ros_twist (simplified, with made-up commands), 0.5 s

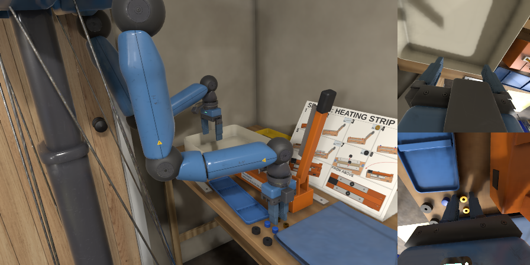R 385 -340 794, 0 0 -100, 100 -6 0, 26. L 478 134 913, 0 0 -100, 0 -100 0, 94. Base. Camera -166 -844 1347, 48 81 -34, 84 -53 -8

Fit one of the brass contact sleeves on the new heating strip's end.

right_twist: {linear: {x: 0.000, y: 0.000, z: 0.000}, angular: {x: 0.00, y: 0.00, z: 0.00}}
right_gripper: {position: 0.021}
left_twist: {linear: {x: 0.000, y: 0.000, z: 0.000}, angular: {x: 0.00, y: 0.00, z: 0.00}}
left_gripper: {position: 0.094}
cmd_vel: {linear: {x: 0.000, y: 0.000}, angular: {z: 0.000}}
